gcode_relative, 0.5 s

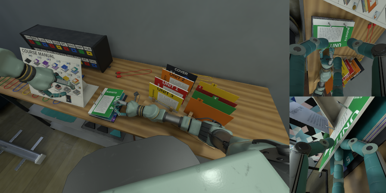R 524 64 52, 51 84 -15, -8 -13 -99, 12, tips 0 -16 146, 10 8 145, -10 8 145. L 546 255 234, 30 -34 -89, 94 25 23, 40, tips 0 28 147, 24 -14 146, -24 -14 146. Base. Head -13 52. Camera 99 -15 652, 60 -14 -79, -23 -97 0

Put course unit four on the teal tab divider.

T1 G91 G1 X-17.2 Y-28.4 Z11.2 A0.0 B0.0 C0.0 S23.0
T1 M100 (index) 3.2 0.6 1.6
T1 M100 (middle) -2.0 0.0 0.2
T2 G91 G1 X0.0 Y0.0 Z0.0 A0.0 B0.0 C0.0 S40.5
